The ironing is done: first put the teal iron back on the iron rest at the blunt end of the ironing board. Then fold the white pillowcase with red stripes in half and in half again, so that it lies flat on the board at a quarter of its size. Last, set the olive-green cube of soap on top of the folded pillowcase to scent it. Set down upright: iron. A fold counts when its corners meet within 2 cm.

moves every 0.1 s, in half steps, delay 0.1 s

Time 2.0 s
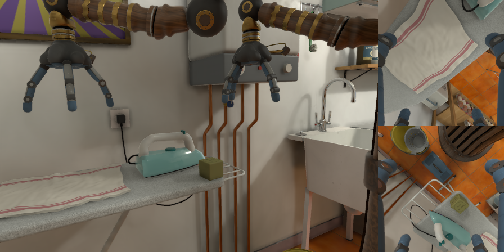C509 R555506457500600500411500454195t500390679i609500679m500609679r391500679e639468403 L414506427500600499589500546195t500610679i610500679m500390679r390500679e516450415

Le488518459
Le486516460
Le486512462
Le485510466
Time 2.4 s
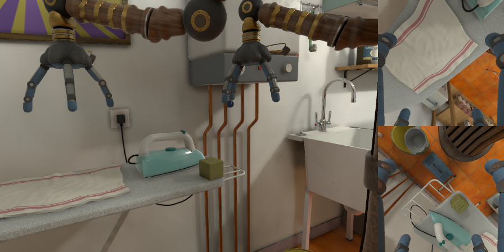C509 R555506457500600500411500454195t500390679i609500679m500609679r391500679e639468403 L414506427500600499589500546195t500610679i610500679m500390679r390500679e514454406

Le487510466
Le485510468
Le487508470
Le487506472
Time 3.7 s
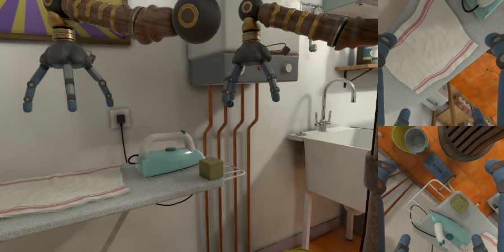C509 R555506457500600500411500454195t500390679i609500679m500609679r391500679e639468403 L414506427500600500589500545195t500610679i610500679m500390679r390500679e509459390

L499502508500506502500
L499506514502510502500e490498495
L498508520502512502500e487498493
L496512522502516502500e486496495
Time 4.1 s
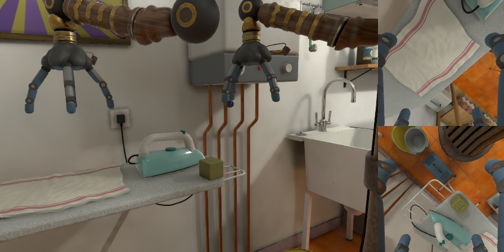C509 R555506457500600500411500454195t500390679i609500679m500609679r391500679e639468403 L413507429499600500591501541195t500610679i610500679m500390679r390500679e508458390

L495516526502520502500e486496495
L495520528502522504500e485496492
L497524530502522504500e485496490
L499526530502524504500e483496488
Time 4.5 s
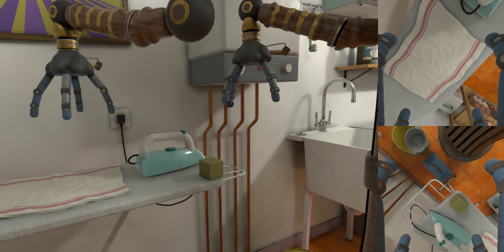C509 R555506457500600500411500454195t500390679i609500679m500609679r391500679e639468403 L411512436498600501597502526195t500610679i610500679m500390679r390500679e505458388

L501532528504526502500e481496486
L503536524502526502500e481498486
L506540521502526502500e482498484
L508544517502526500500e484496482
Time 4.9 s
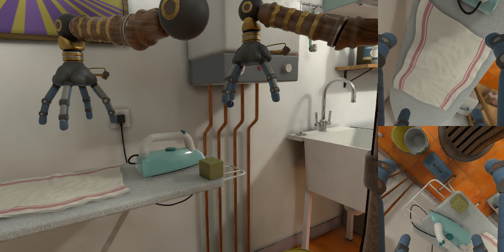C509 R555506457500600500411500454195t500390679i609500679m500609679r391500679e639468403 L411520442496600502600503507195t500610679i610500679m500390679r390500679e502457385

L511546511500524500500e484496482
L514546505500524500500e486498482
L516548502500522500500e488498483
L516546498500520498500e488498483
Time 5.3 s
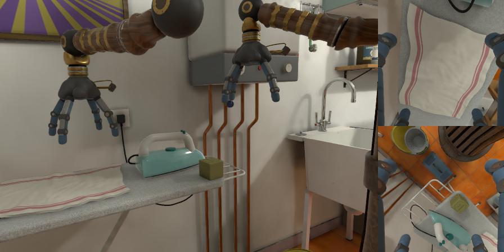C509 R555506457500600500411500454195t500390679i609500679m500609679r391500679e639468403 L413531444497600502599503487195t500610679i610500679m500390679r390500679e499457381

L517544492500518498500e488498483
L515542490500516498500e490498485
L515538490498514498500e491498487
L515532490498512500500e491498489
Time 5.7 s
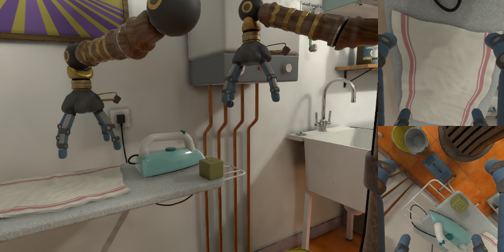C509 R555506457500600500411500454195t500390679i609500679m500609679r391500679e639468403 L416541443499600501597501474195t500610679i610500679m500390679r390500679e497457377

L513524489500508500500e493498491
L509516491500506498500e494496495
L507510493e492498499
L504502496500502500500
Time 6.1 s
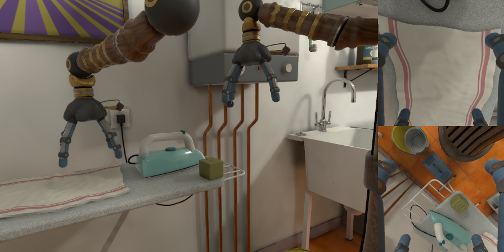C509 R555506457500600500411500454195t500390679i609500679m500609679r391500679e639468403 L417547441500600500595500468195t500610679i610500679m500390679r390500679e496457374

hold
hold
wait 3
L506496499
hold
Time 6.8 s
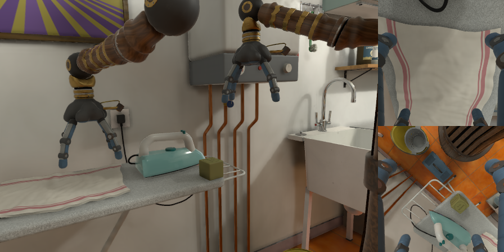C509 R555506457500600500411500454195t500390679i609500679m500609679r391500679e639468403 L418547441500600500595500468195t500610679i610500679m500390679r390500679e496457374

L504496498
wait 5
R504500498
R504502498
hold
R506502499500498500500e505500511
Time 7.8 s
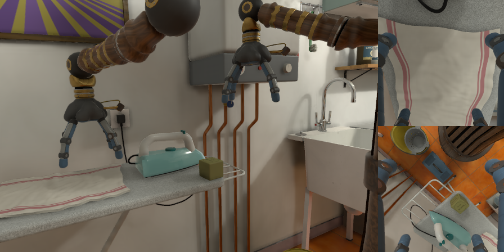C509 R555506457500600500411500454195t500390679i609500679m500609679r391500679e639468403 L418547441500600500595500468195t500610679i610500679m500390679r390500679e497457374

R506504497e507500511
R506504497502498500500e505502511
R506504499
R506504499
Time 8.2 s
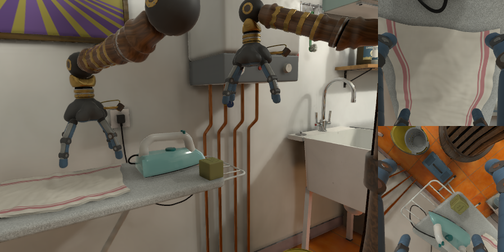C509 R556507456500600500412501453195t500390679i609500679m500609679r391500679e640468403 L418547441500600500595500468195t500610679i610500679m500390679r390500679e497457374

R506504497500498498500e504500515
R506504497e508502519
R506506499502498498500e506502515
R506506499e507502511
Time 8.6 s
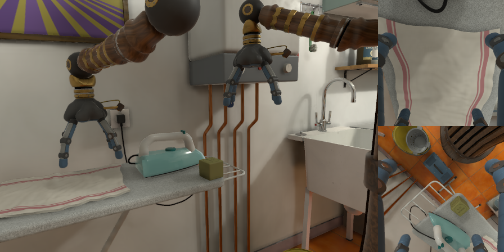C509 R556508456501600501412502452195t500390679i609500679m500609679r391500679e641468404 L418547441500600500595500468195t500610679i610500679m500390679r390500679e497457374

R506506499500496500500e507500511
R506506499500496500500e507502513
R506506499502498498500e507502513
R506506499502498498500e507502513
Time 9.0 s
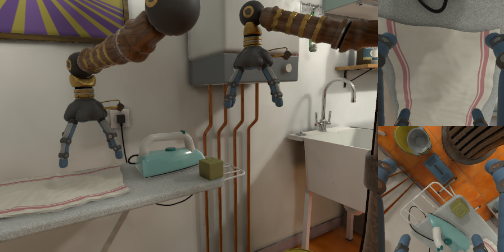C509 R557510456502600502413503450195t500390679i609500679m500609679r391500679e643468404 L418547441500600500595500468195t500610679i610500679m500390679r390500679e497457374

R506508501502496500500e507502511
R506508501502496500500e507502511
R506506499502496498500e505500513
R506506501e504500515
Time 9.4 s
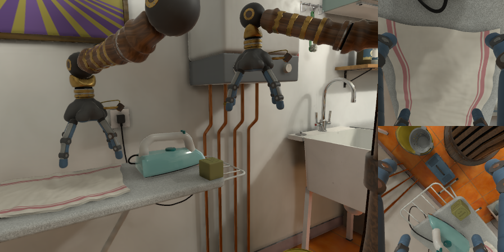C509 R558512457503600503414504448195t500390679i609500679m500609679r391500679e644468405 L418547441500600500595500468195t500610679i610500679m500390679r390500679e497457374

R504508500502498498500e505502513
R504508500502496500500e505502513
R504506502502496500500e505502513
R502506502504496500500e503500514
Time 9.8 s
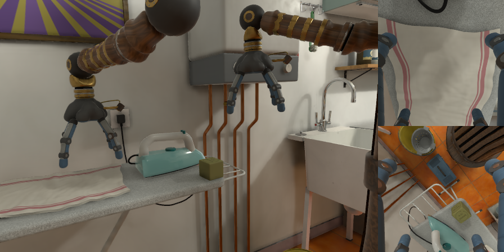C509 R558514457504600505416506446195t500390679i609500679m500609679r391500679e646468407 L418547441500600500595500468195t500610679i610500679m500390679r390500679e497457374

R502506502504496498500e503500514
R502504502502496498500e501500514
R502504504502496500500e501500512
R500506502504496500500e503502512
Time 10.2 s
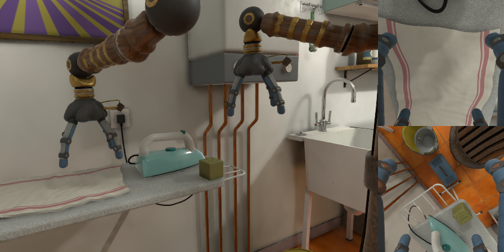C509 R558515458504600507418508444195t500390679i609500679m500609679r391500679e647469409 L418547441500600500595500468195t500610679i610500679m500390679r390500679e497457374

R500506502504496500500e501502512
R498504502502496500500e499500512
R498504504502494500500e499500512
R496504504504494500500e499500512
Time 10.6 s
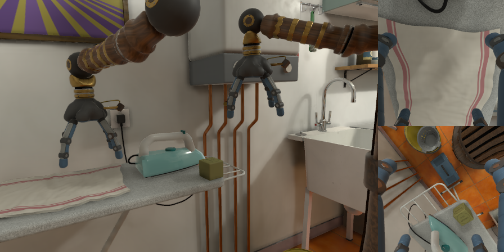C509 R557517459504599510419509442195t500390679i609500679m500609679r391500679e648469410 L418547441500600500595500468195t500610679i610500679m500390679r390500679e497457374

R496502502504496500500e499500512
R494500501502496502500e497500512
R494502501502496502500e497500512
R494502501504496500500e495500512
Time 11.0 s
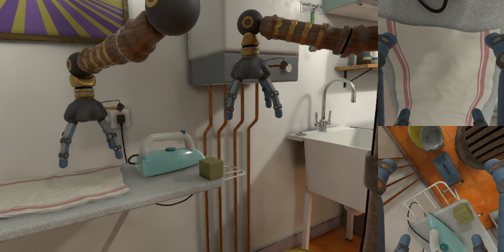C509 R555517460503599512422510439195t500390679i609500679m500609679r391500679e648469412 L418547441500600500595500468195t500610679i610500679m500390679r390500679e497457374

R492502501504494500500e495500510
R492502501502494502500e495500510
R492500499502496502500
R492500499504496502500
